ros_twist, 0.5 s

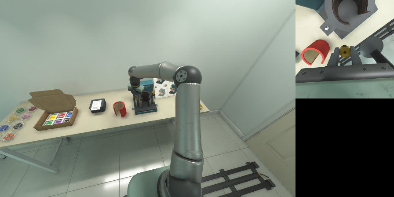R 604 102 203, 1 0 -100, -57 -82 0, 28. Base. Head -11 43. Camera 14 133 742, 72 -14 -68, -20 -98 0

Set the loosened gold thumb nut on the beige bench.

twist: {linear: {x: -0.119, y: -0.007, z: -0.050}, angular: {x: 0.02, y: -0.01, z: -2.23}}
gripper: {position: 0.000}
cmd_vel: {linear: {x: 0.000, y: 0.000}, angular: {z: 0.000}}
head: {pan: 0.00, tilt: 0.00}
